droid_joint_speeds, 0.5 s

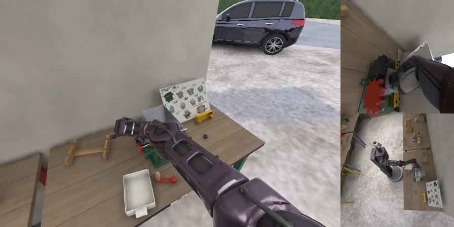R joints 74 6 -105 35 51 -67 71, 657 -160 190, -15 -27 -95, 87 -49 1, 12, tips 11 23 104, 13 58 104, 5 37 53, -8 35 47, -18 35 43. Torso joints 839. Base. Head -29 38. Camera 126 -42 772, 68 -38 -62, -49 -87 0

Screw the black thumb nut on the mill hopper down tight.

[0.00, 0.00, 0.00, -0.01, 0.01, 0.00, -0.01, 0.64, -0.002, -0.055, 0.008, -0.006, 0.047, 0.011, 0.000, 0.000, 0.010, 0.000, 0.001, 0.009, -0.001, -0.003, 0.009, 0.000, 0.000, 0.000, 0.000, 0.00, 0.00]
